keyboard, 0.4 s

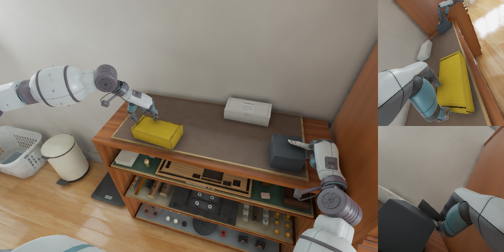R 433 618 529, 21 57 79, 15 -82 55, 0, tips 22 46 152, 26 63 154, 9 54 82. L -233 628 750, -6 98 17, -100 -5 -7, 43, tips 21 -15 153, 21 -103 155, 9 -54 93. Base. Camera 715, -3 68 74, 100 5 0

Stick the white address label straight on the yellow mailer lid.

R> f1 s1 thumb 0 1 0 index 0 -1 -1 middle 0 2 -2 L> x1 index 0 2 0
